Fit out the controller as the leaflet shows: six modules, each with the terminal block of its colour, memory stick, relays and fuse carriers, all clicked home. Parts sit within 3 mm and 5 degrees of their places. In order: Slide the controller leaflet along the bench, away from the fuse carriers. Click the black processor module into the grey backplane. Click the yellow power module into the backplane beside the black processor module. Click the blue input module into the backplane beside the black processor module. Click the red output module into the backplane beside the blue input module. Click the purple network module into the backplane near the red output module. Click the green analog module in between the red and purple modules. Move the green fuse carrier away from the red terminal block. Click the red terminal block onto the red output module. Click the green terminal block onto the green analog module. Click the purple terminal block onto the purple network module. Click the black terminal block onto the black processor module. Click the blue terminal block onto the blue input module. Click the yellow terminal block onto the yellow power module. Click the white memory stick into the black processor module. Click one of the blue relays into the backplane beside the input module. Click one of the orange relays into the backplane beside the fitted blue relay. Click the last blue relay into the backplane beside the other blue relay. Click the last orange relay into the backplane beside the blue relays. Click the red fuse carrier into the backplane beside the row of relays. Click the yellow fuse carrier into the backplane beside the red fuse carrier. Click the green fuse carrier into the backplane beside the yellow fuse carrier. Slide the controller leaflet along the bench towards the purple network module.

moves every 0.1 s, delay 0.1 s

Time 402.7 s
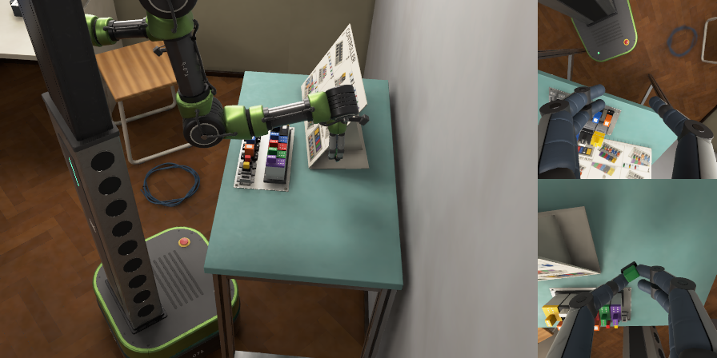C546 R549780546504600498504498400010t500494644i512520647m488521647e464732518 L441776620505600495485505599061t500539646i512461647m488461647e355724614

R415482509498463499500
R413494509499462499500
R413504509499462498500
R415517508500463498500
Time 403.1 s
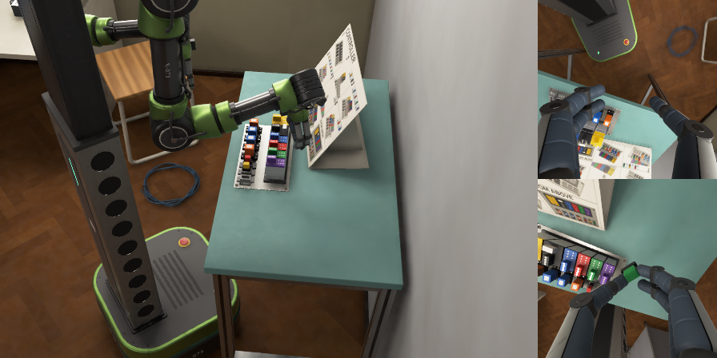C546 R522774549507600498543495410010t500494644i512520647m488521647e445732515 L441776620505600495485505599061t500539646i512461647m488461647e355724614

R418528508500465498500
R426543507500468499500
R436554506500472499500
R452563504501479499500
